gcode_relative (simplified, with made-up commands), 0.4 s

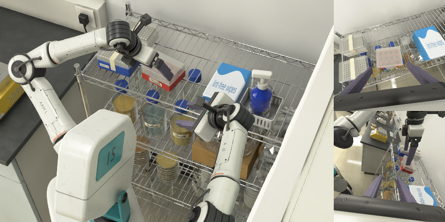R 361 254 101, -27 72 -63, 77 56 31, 52. L 328 478 92, 38 27 -88, 59 -81 0, 128. Camera 29 -703 1310, 18 62 -76, 95 -32 -4

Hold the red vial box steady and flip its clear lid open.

T1 G91 G1 X0.3 Y58.9 Z-15.6 A7.8 B8.7 C-9.1 S35.7
